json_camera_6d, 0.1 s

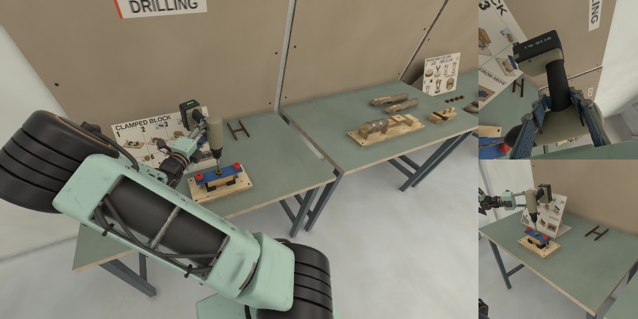R -125 -119 762, 36 -66 66, 10 -68 -73, 54. Base. Head -21 46. Camera 779, 0 -69 -72
{"arm": {"position": [-0.125, -0.119, 0.762], "rotation": [-0.929, -0.328, 0.173, 0.104, -0.677, -0.728], "gripper": 0.054}, "base": [0.000, 0.000, 0.000], "head": [-0.372, 0.801]}

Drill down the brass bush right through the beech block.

{"arm": {"position": [-0.125, -0.121, 0.759], "rotation": [-0.928, -0.335, 0.164, 0.109, -0.665, -0.739], "gripper": 0.025}, "base": [0.000, 0.000, 0.000], "head": [-0.372, 0.801]}
